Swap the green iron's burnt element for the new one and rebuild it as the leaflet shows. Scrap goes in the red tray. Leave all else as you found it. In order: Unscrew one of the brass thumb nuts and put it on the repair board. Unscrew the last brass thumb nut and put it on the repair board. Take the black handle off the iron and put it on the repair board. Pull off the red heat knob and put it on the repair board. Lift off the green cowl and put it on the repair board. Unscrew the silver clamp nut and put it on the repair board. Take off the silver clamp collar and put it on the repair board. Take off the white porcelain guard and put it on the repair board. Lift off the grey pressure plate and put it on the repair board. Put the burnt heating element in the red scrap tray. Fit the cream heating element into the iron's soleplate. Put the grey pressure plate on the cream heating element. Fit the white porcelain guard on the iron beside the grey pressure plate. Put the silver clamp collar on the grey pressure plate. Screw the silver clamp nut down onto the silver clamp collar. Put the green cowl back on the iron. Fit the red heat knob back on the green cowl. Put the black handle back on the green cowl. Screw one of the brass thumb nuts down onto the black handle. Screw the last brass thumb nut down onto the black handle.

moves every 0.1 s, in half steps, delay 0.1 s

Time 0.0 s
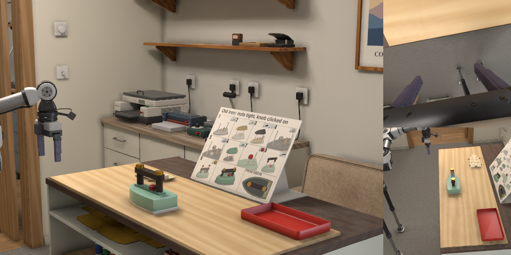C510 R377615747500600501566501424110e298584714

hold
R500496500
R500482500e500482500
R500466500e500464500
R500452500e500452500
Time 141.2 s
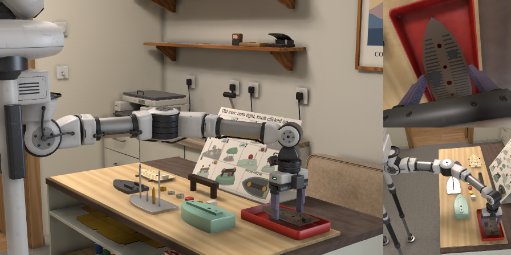C510 R570636658500600500579500561088e481573673

R500510500
R500512500
R500512500
R500512500
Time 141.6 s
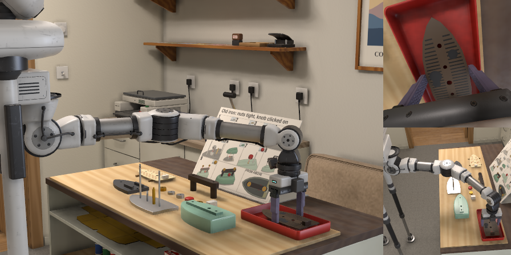C510 R570639658500600500579500561088e481574673

R500510500
R500510500
R500510500
R500510500
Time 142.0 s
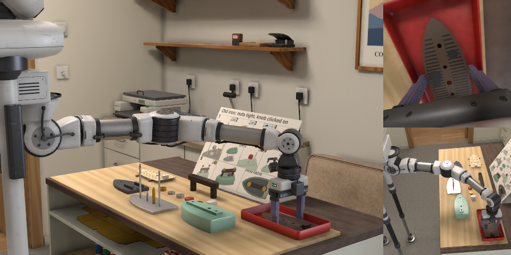C510 R570641658500600500579500561088e481575673

R500510500
R500508500
R500506500
R500500500
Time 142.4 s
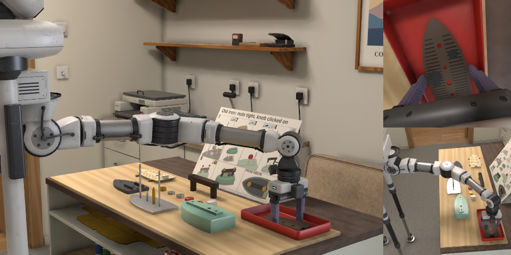C510 R570643658500600500579500561088e482576673

hold
hold
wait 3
R498500499500500500510
R498500499500500500507
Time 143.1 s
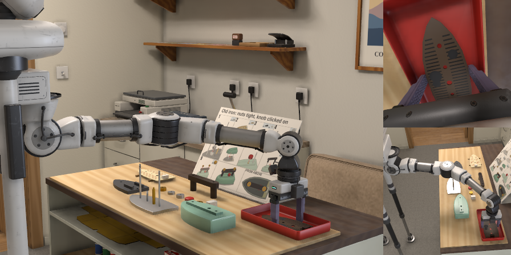C510 R570643658500600500579500561088e482576673

hold
hold
R500498500
R500470500
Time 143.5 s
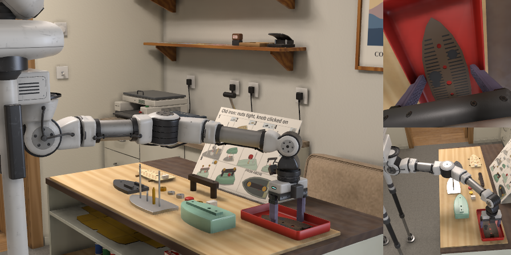C510 R570643658500600500579500561095e481576673

R497438505
R477432531
R454448563
R438468586
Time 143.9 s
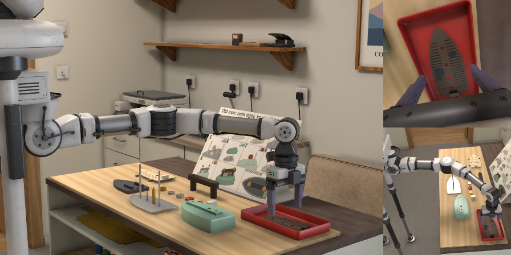C510 R566632662500600501579499561095e480571677

R432478592499500502503
R429488592
R428490594
R428492594
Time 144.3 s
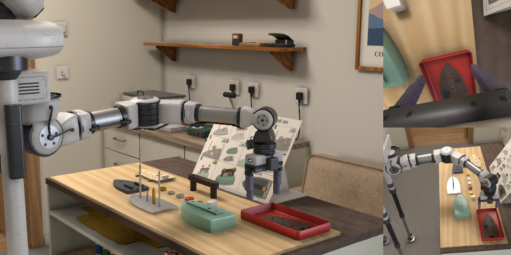C510 R552628681500600500579500561098e466567695

R429494592
R429496592
R431496593500500500500
R430496595
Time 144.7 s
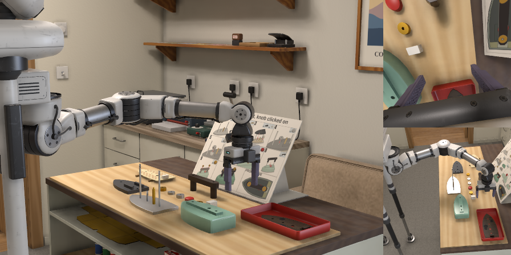C510 R537626700500600500579500561098e450565709

R431498593500500500503
R429500592
R429500592
R429500592
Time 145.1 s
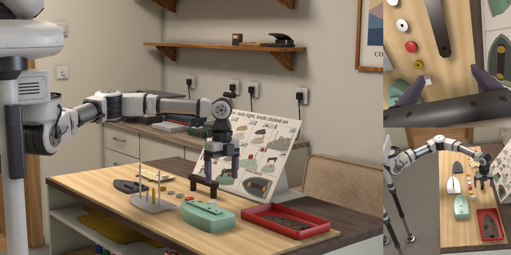C510 R522626719500600500579500561100e434565717

R431500593
R431502593
R431502593
R429504592
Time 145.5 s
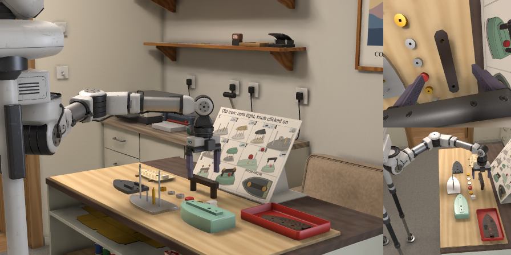C510 R507626739500600500579500561101e421565722

R429504592
R429506592
R431506593
R431508593500500500500
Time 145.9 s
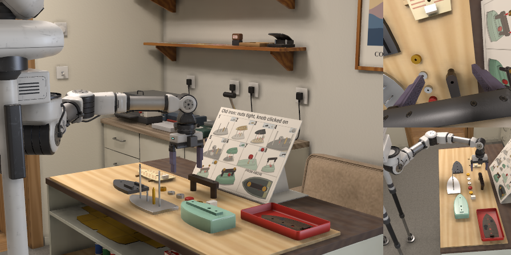C510 R492627758500600500579500561101e411565724

R429510592
R429512592
R431512593
R436514585
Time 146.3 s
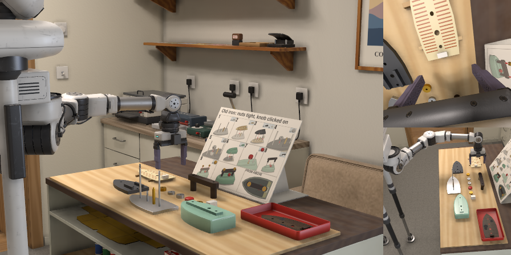C510 R477629777500600499579500561101e405567724

R443518575
R455520561
R465520549
R477518531
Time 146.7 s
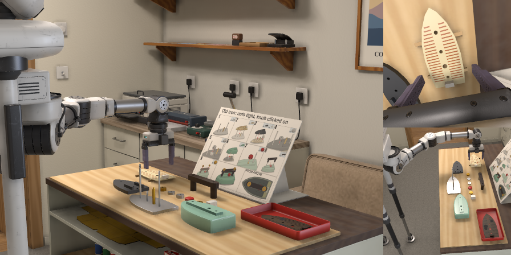C510 R466633792500600499579501561101e407570724

R486518517
hold
hold
R502500501
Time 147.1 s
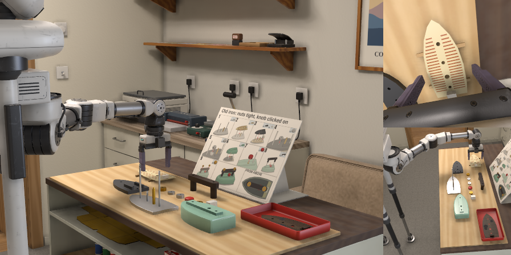C510 R463636795500600499579500561101e409573724

hold
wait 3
R494516498
R488530497
R489532498
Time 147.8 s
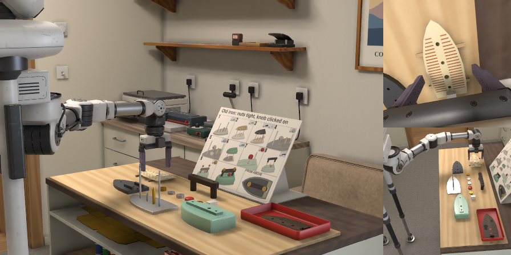C510 R463637795500600500579500561101e408573724

R498522499
R500510500
hold
hold
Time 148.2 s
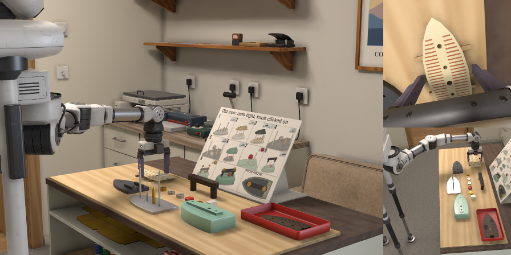C510 R462642795500600500579500561101e407575724

R500500500501500498479
hold
hold
hold
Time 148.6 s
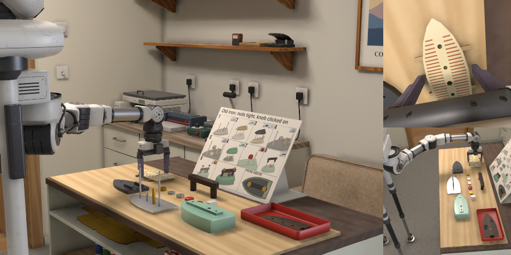C510 R462642795500600500579500561101e406575724

hold
hold
hold
R500500500500500500492
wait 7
R502500501
hold
hold
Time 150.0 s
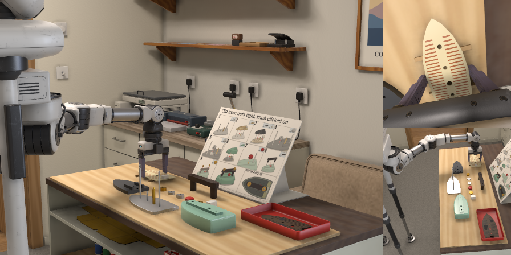C510 R462642795500600500579500561088e406575724

hold
R500482500
R499458497
R501430484
R502416465
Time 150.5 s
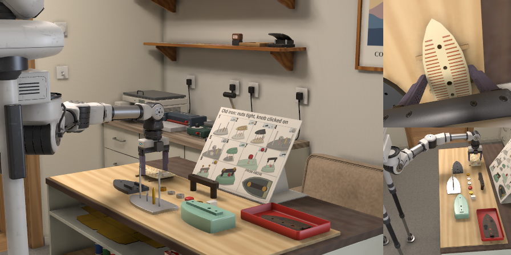C510 R462638795500600500579500561088e406573724

R502416443
R502426425
R505440410497500501500
R505448402
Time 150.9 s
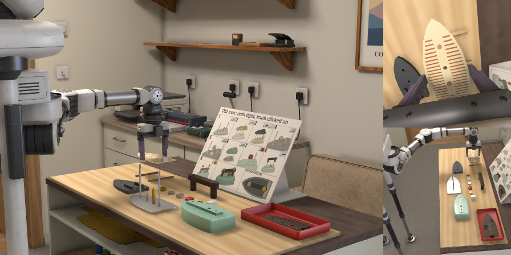C510 R463622784500600501579499561088e395564724

R505458398
R504462397e456478490
R503468394e459482490
R504472392e466482490
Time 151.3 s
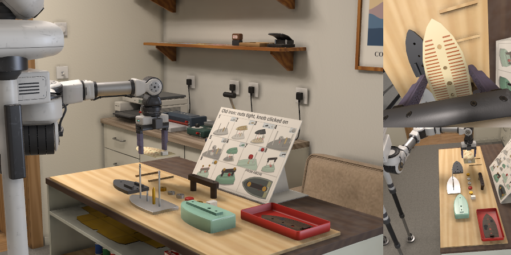C510 R464612763500600501579499561088e385557722

R505476391
R505480391
R505484391
R505488391
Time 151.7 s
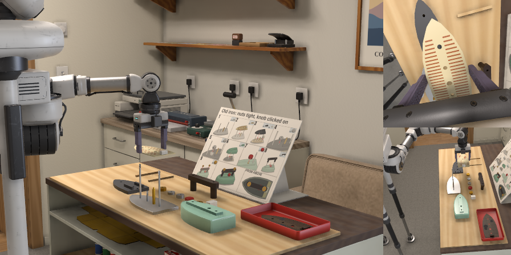C510 R465607741500600501579499561088e378553719

R506494393499500502500
R506498396
R506504408
R503510423
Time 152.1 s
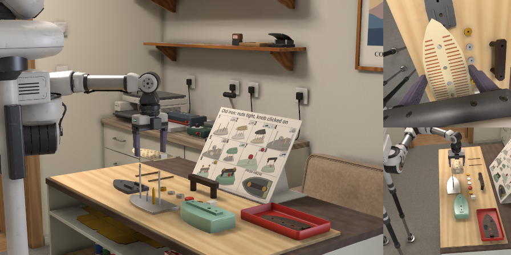C510 R466606719500600501579500561088e377549718

R503518445
R503522463
R502520482
R500514493
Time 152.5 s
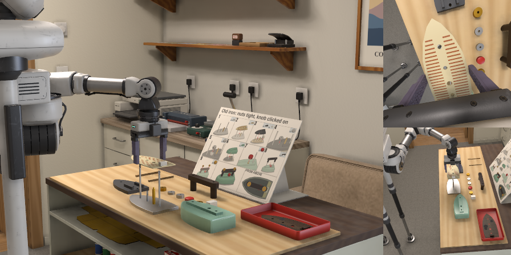C510 R467609707500600500579500561088e378549719

R500508500
hold
hold
hold
